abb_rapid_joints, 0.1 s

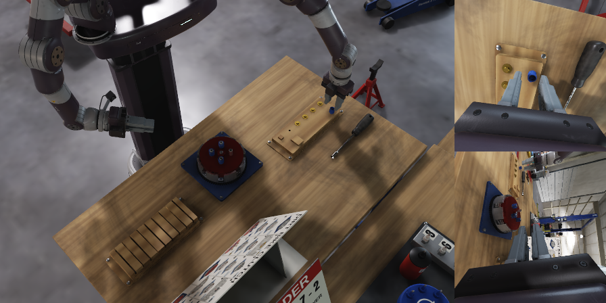R joints 53 43 80 67 -106 -76 81, 315 -178 1039, 56 81 -19, 12 15 98, 12. L joints 28 77 19 46 -1 38 -107, 502 426 917, -1 1 -100, 98 19 0, 33. Torso joints 930. Base. Camera 1194 -457 2173, -48 30 -82, 56 83 -2
T_ROB_R: MoveAbsJ [52.7,42.6,79.9,67.0,-105.9,-76.0,81.3], vmax, fine, tool0;
T_ROB_R: g_MoveTo 12.2;
T_ROB_L: MoveAbsJ [28.1,77.3,19.4,45.6,-0.8,37.7,-106.7], vmax, fine, tool0;
T_ROB_L: g_MoveTo 33.0;
Set_torso [930.1];
Set_base [0.0,0.0,0.0];

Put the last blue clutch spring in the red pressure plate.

T_ROB_L: MoveAbsJ [27.9,80.1,18.3,43.4,-0.2,38.0,-107.0], vmax, fine, tool0;
T_ROB_L: g_MoveTo 29.0;
Set_base [0.1,0.0,0.0];
